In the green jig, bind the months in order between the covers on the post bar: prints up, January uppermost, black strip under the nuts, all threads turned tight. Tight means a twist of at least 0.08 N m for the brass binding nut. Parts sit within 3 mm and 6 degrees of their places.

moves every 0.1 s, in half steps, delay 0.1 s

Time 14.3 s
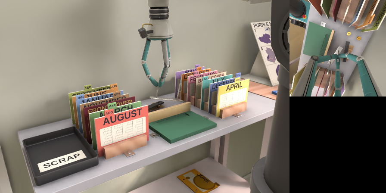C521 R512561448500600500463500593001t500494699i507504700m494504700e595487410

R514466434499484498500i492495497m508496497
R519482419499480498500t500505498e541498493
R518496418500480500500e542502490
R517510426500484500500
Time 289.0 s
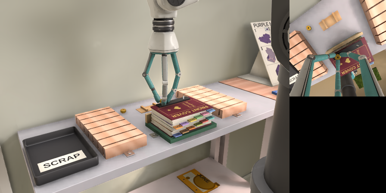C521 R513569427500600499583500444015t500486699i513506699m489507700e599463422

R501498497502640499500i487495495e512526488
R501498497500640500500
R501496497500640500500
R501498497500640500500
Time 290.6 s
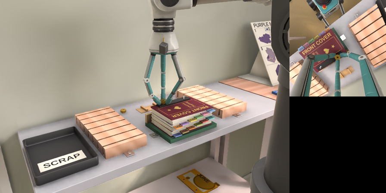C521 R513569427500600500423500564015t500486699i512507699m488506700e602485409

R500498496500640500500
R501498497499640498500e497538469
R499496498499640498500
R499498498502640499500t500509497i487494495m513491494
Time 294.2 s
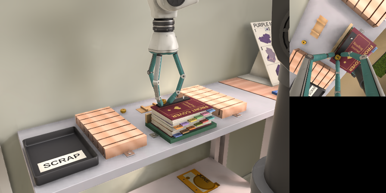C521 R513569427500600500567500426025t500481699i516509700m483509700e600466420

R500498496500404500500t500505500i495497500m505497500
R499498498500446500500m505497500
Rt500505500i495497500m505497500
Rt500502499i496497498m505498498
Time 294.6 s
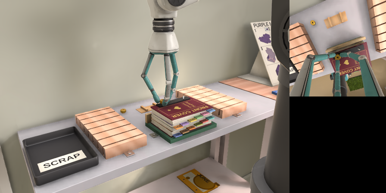C521 R513569427500600499595500469017t500485700i513507700m487507700e598462422

Rt500507497i490494495m511495495
Rt500512495i484490492m517491492
Rt500513495i483489492m519490492
Ri483490493
Rt500512496
hold
R499494498
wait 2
R499496498502544499500
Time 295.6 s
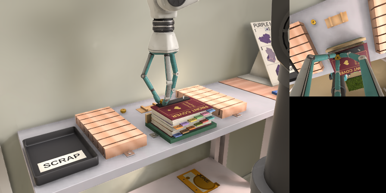C521 R513569427500600499595500470014t500486698i511507699m488506699e598462422

R498496496502590499500
R498496496500626500500
R498496496501636502500e517524488
R499496498500640500500
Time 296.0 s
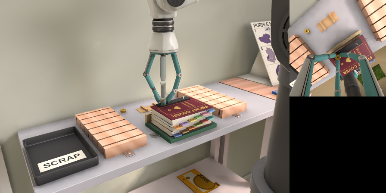C521 R513569427500600500577500436014t500486698i512506699m489507699e599465421

R499496498500640500500
R499496498500640500500
R499496498502640499500
R501496497502640499500
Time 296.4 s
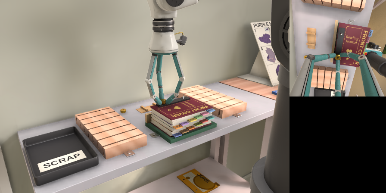C521 R513569427500600500507500400014t500486698i512506699m489507699e600469419

R498496496500640500500
R501496497500640500500e508528483
R499496498500640500500
R499496498500640500500i482491493m517489493
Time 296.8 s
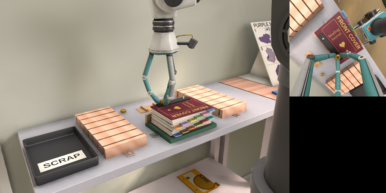C521 R513569427500600500433500426014t500486698i512506699m489507699e602475416

R498496496500640500500
R498496496500640500500
R498496496500640500500e503530481
R499496498500642500500
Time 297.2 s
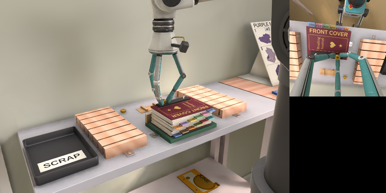C521 R513569427500600500400500498014t500486698i512506699m489507699e602481412

R499496498500640500500
R500496496500640500500
R500496496499640498500
R501496497499640498500
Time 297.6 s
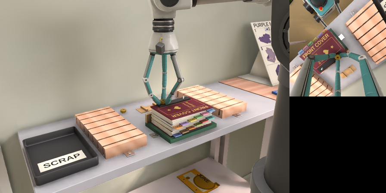C521 R513569427500600500430500571014t500486698i512506699m489507699e602487408

R499496498500640500500e496538471
R499496498502640499500
R499496498502640499500i481491493m516488493
R500496496502640499500
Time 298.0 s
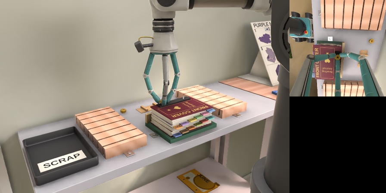C521 R513569427500600499503501600014t500486698i512506699m489507699e601493403

R500498496500634500500e489540461
R500498496500598500500
R499496498500556500500t500509498i486493495m513492495
R499496498t500503499i495498498m504497498
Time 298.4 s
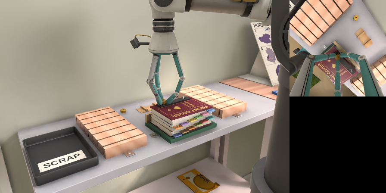C521 R513569427500600499570501571014t500486698i511507699m488506699e600500397

R499496498500498500500t500499500i501500500m499500500
R498496496500454500500i501501500m499501500
R500496496500410500500t500499500i501501500m499501500
R501496497502378499500t500498500i502501500m498501500
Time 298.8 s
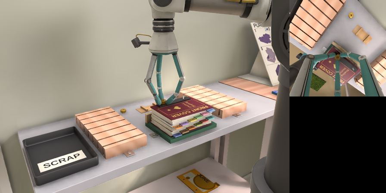C521 R513569427500600499572501569018t500484699i513508700m486507700e599501397

R499498498500364500500e515452544
R499498498500362500500
R499498498500360500500i502501500m499501500
R501498497500360500500
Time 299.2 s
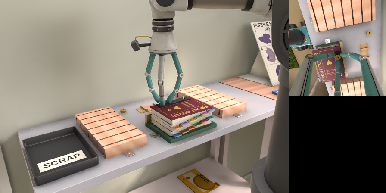C521 R513569427500600500507500600022t500483699i515509700m484508700e601494403

R501498497500360500500t500499501
R500498496500360500500m500501500e505456531
R498498496500360500500t500499500
R499496498500360500500
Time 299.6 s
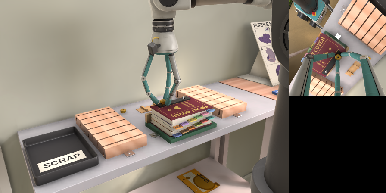C521 R513569427500600500433500574024t500482700i516510700m484509700e602487408

R499496498500360500500
R499496498500360500500
R500498496499360498500
R501498497500360500500e497462523
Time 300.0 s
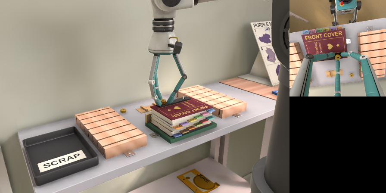C521 R513569427500600500400500502025t500481699i516510700m484509700e602481412

R501498497500360500500
R499498498500360500500
R498498496500360500500
R498498496500360500500
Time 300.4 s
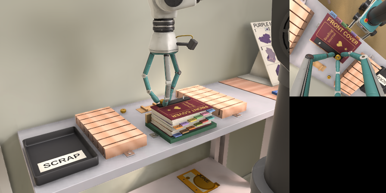C521 R513569427500600500430500429025t500481699i516510700m484509700e602475416

R499496498500360500500
R499496498500360500500e493464518
R501496497500360500500
R499498498500360500500
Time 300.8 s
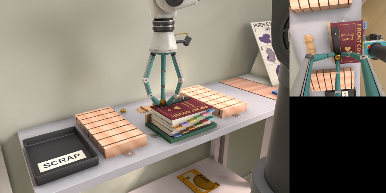C521 R513569427500600500503500400025t500481699i516510700m484509700e600470419

R499498498500360500500
R499498498500360500500
R499496498500368500500t500502500i497498500m503498500
R500496496500404500500t500504500i495497500m505497500e495476509
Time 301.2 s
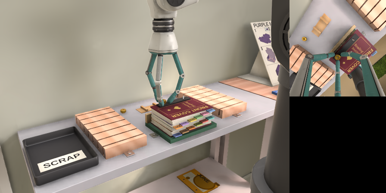C521 R513569427500600500581500441025t500481699i516510700m484509700e598463422

R500496496501446502500t500504500
R498498496t500504501i495497500m505497500
Rt500501500i497498499m503498499
R499498498t500506497i491495496m509495496
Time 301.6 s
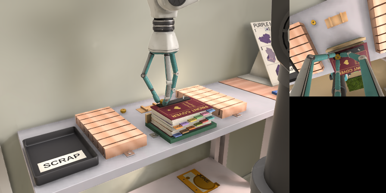C521 R513569427500600500595500470017t500485700i513508700m487507700e598461422

Rt500511495i485491493m515492493
Rt500513495i482489492m519490492
hold
R499496498500524500500
R499496498500566500500
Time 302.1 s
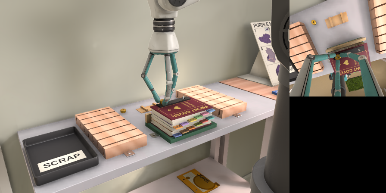C521 R513569427499600500595501470014t500486698i511507699m488506699e598461422

R499498498500604500500
R499498498499626498500
R499498498500632500500
R499498498502634499500e509524490
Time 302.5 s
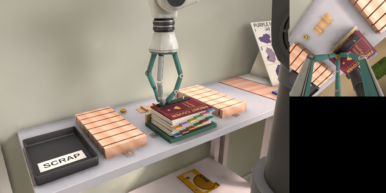C521 R513569427499600499564500423014t500486698i512506699m489507699e599465421

R501498497502636499500
R501496497500636500500
R501498497500636500500i482491492m517489492
R499496498500636500500
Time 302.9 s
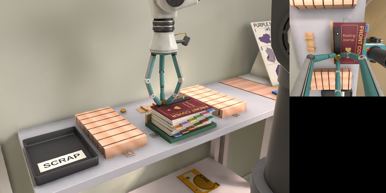C521 R513569427500600500491500400014t500486698i512506699m489507699e601469419

R499498498500636500500
R499496498500636500500
R499496498500636500500e506526484
R499496498500634500500
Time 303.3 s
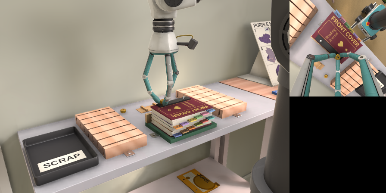C521 R513569427500600500423500436014t500486698i512507699m489507699e602475416

R498498496500634500500
R498498496500636500500
R498496496500636500500
R500496496500636500500
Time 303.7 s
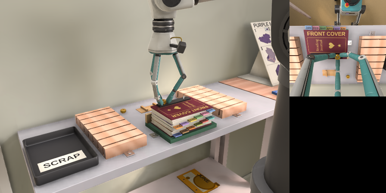C521 R513569427500600500400500508014t500486698i512506699m489507699e602480413

R500496496500636500500e501532478
R498496496500636500500
R499496498500620500500
R499496498500592500500
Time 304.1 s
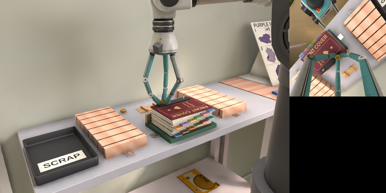C521 R513569427500600500435500576014t500486698i512506699m489507699e602486409

R501496497500568500500i482492493m516489493
R498496496500554500500
R498496496500548500500i480493493m515487493
R498496496500546500500
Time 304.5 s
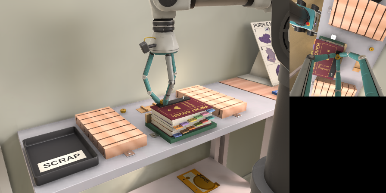C521 R513569427500600500472500596014t500486698i513505699m490508699e602490406

R498496496502546499500
R498496496502546499500i479494492m514485493e499508494
R499496498500548500500
R501498497500548500500i479497492m513483492
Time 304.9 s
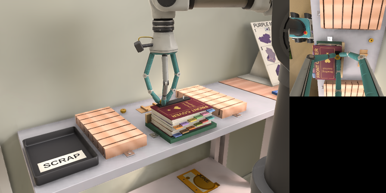C521 R513569427500600500498500600014t500486698i512504699m490509699e602493404

R501498497500540500500
Ri480497493m512482493
hold
Rm511481493
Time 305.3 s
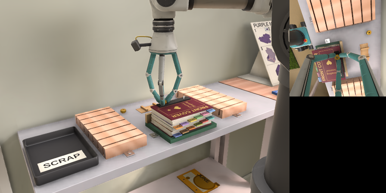C521 R513569427500600500518500598014t500485699i511506699m491509699e601494402

hold
Ri482496494m510480493
hold
R499496498500504500500t500516495i478494492m514477491
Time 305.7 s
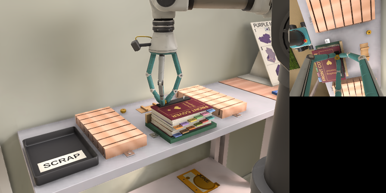C521 R513569427500600500518500598014t500485699i510506699m490509699e601494402

R499496498500514500500t500525490i468488485m524471484
R499498498500526500500t500527489i467487484m526470482
R500498496500536500500
R500496496500540500500m526469482
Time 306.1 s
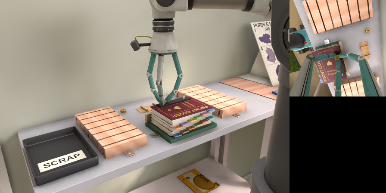C521 R513569427500600500527500596013t500485698i509506698m490508699e601495402

R500496496500542500500
R498496496500542500500m525467482
R498498496500542500500
R500498496499540498500i470491487m524465482
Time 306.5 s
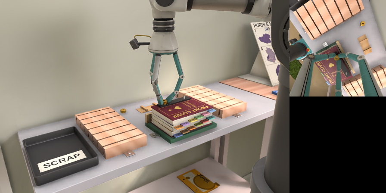C521 R513569427499600500549501587011t500485698i507503698m491509699e601497400

R500498496499528498500
Ri472494487m523463481
hold
Rt500526489i477498490m523463481
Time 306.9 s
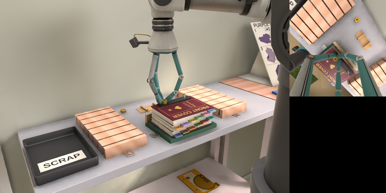C521 R513569428500600500561500579007t500487698i503500696m491508699e599499398

R504502489500500500500
Rt500525490i478500491m523462481
hold
Rt500513496i489499496m515483492
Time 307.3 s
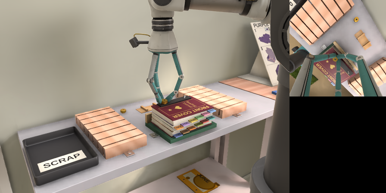C521 R513569428500600500562500579007t500487698i503501696m490508699e599499398

Rt500501500i500499500m501500500
Rt500499500i504496500m499501500
Rt500499499i503496500m498500500
Rt500499499i502497499m497499500
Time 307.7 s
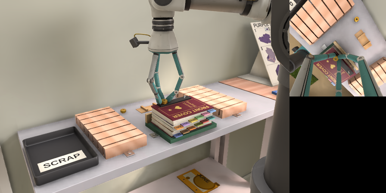C521 R513569428500600500562500579012t500484698i505504697m491511699e600499398

Rt500498499i502498499m496500500
Rt500498500m495500500
Ri501498499m495499501
hold
Rt500502500i497496498m500500501
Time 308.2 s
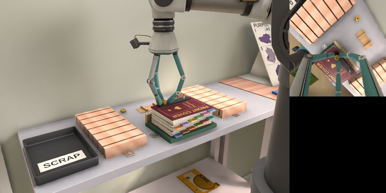C521 R513569427500600500562500579019t500482698i510505697m486511699e600499398

R498496496500476500500t500503500m501500500e506486513
R498498496500434500500t500503500i496495498
R499498498500396500500i495495498
R501498497500376500500t500502500i495495498
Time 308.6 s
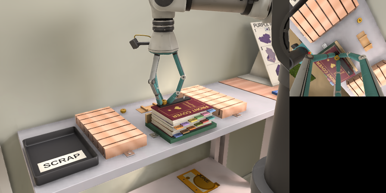C521 R513569427500600500551500586017t500484698i510504697m486511699e600498399

R501498497500368500500i495496498e512456536
R503498497500366500500t500503499i495495498
R503498497500364500500t500504499i495494498
R504498498500364500500t500504499
